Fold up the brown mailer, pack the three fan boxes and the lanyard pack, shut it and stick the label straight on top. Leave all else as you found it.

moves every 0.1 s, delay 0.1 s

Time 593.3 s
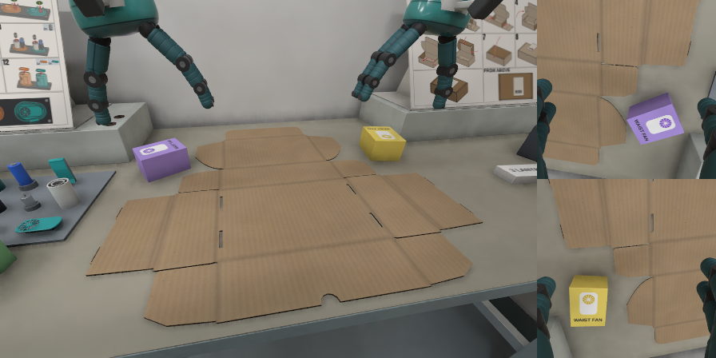C534 R556525347486599498402486486126t500425646i512574647m488574647e594458280 L459525333513599502402514486126t500575645i512426647m488426647e399468280 E500533

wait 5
R500501500t500501500i500499500m500499500 L500501500t500499500i500501500m500501500
R500509502t500509500i500491500m500491500 L501509502t500491500i500509500m500509500
R499517504t500512500i500488500m500488500 L502517505t500488500i500512500m500512500
R499522505t500511500i500489500m500489500 L502522506t500489500i500511500m500511500
R499521506t500508499i500490499m500490499 L502521506t500492500i500511500m500511500
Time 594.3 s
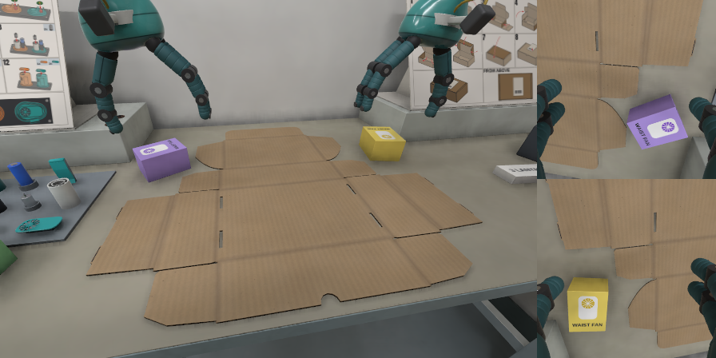C533 R556529348486599498402486486111t500435646i512564647m488564647e593461281 L460529334513599502402514486112t500565646i512436647m488436647e400470280 E500533

R499520505t500507500i500489500m500489500 L502521506t500493500i500511500m500511500
R499520505t500506500i500489500m500489500 L502521506t500494500i500511500m500511500
R499521506t500506500i500488500m500488500 L502521505t500494500i500511500m500511500
R500521506t500507500i500489496m500489496 L502520506501500499500t500494499i500511496m500511496
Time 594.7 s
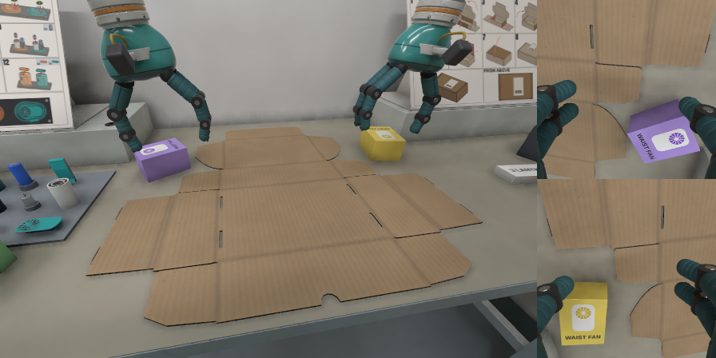C533 R556538350486599498402486486091t500443646i512551647m488551647e590466283 L461538337513599502402514486091t500557646i512449647m488449647e403475281 E500533

R499520505t500508500i500488492m500488492 L502521506t500493499i500511492m500511492
R499520504t500508500i500487485m500487485 L502519505t500492500i500513486m500513486
R500512503t500509497i500488488m500488488 L501512503t500491497i500512487m500512487
R500504501t500509493i500492492m500492492 Lt500491494i500509492m500509492
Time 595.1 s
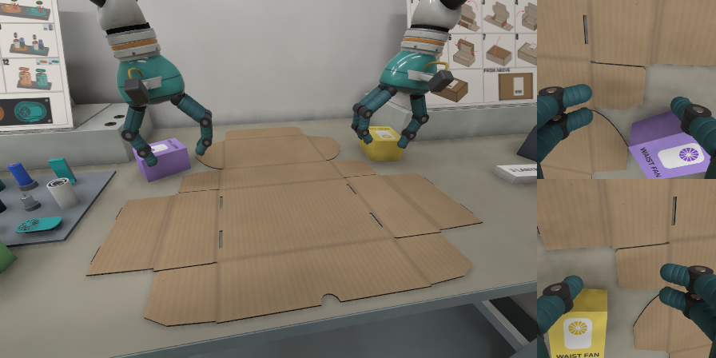C534 R555546352486599498402486486068t500451646i512536639m488536639e586472284 L462546339514599502402515486070t500549645i512463639m488463639e405480282 E500533

Rt500509490i500497497m500497497 L500500500t500491490i500503496m500503496
Rt500512487i500498499m500498499 Lt500487487i500502499m500502499
Rt500510491 Lt500489490
Rt500506500i500496499m500496499 Lt500493499i500504499m500504499
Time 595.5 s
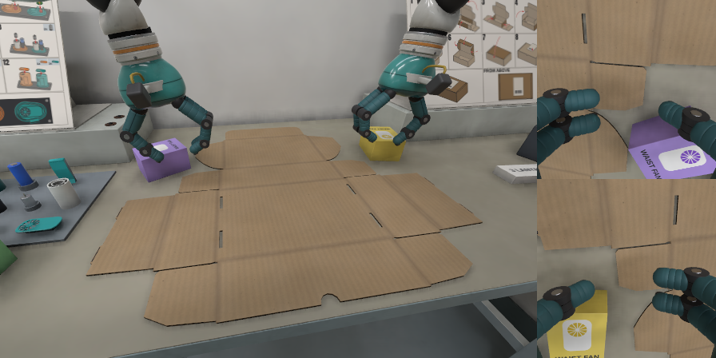C533 R555547352486599498402486486045t500466633i512529631m488529631e585473284 L462547339514599502402515486045t500533633i512471631m488471631e405480282 E500533

Rt500493506i500499500m500499500 Lt500507506i500501500m500501500
Rt500497500 Lt500504501
Rt500502495 Lt500499495
Ri500501500m500501500 L500500500t500495494
